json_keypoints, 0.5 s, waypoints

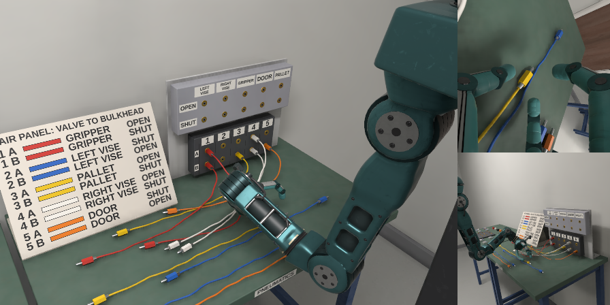R 440 -60 46, 2 -83 -56, -86 -30 41, 53, tips 0 -35 153, 30 17 153, -30 17 153. Base. Camera -265 531 739, 74 -45 -50, -50 -86 5
{"arm": {"points": [437.2, 39.9, 113.2, 471.5, -48.8, 31.4, 408.7, -70.8, 61.5], "thumb": [0.0, -34.8, 152.8], "index": [30.3, 17.5, 152.7], "middle": [-30.1, 17.4, 152.8]}, "base": [0.0, 0.0, 0.000]}

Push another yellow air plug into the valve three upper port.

{"arm": {"points": [438.2, 24.0, 98.5, 459.6, -68.2, 19.8, 411.9, -82.5, 42.5], "thumb": [0.0, -24.3, 152.8], "index": [22.1, 12.6, 152.7], "middle": [-22.0, 12.6, 152.8]}, "base": [0.3, 0.0, 0.000]}
